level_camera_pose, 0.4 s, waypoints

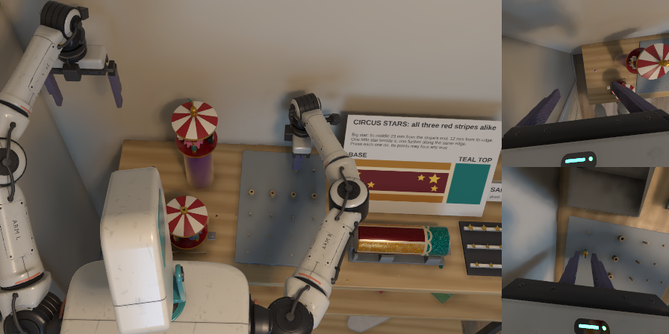R 169 1420 865, 0 100 0, -3 0 -100, 29. L -349 1086 818, 0 100 0, 100 0 -2, 128. Base. Camera 1483, 2 86 51, 100 -3 0
R542855466500600500497500400029 L413771455500600500600500498128 B500500500

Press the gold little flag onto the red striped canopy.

R542862466500600500495500400029
